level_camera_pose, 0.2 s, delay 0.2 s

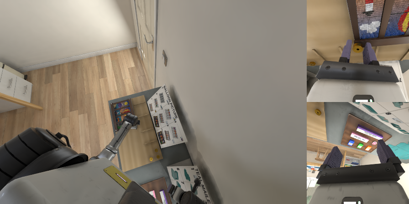R 128 719 -244, -17 98 -13, 79 6 -61, 94. L -150 918 160, 0 100 0, 2 0 100, 33. Base. Camera 1797, 0 93 36, 100 0 0
R532680189483598487579506439094 L462730290500600500502500600033 B500500500

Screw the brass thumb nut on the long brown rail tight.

L462730290500600500502500600000
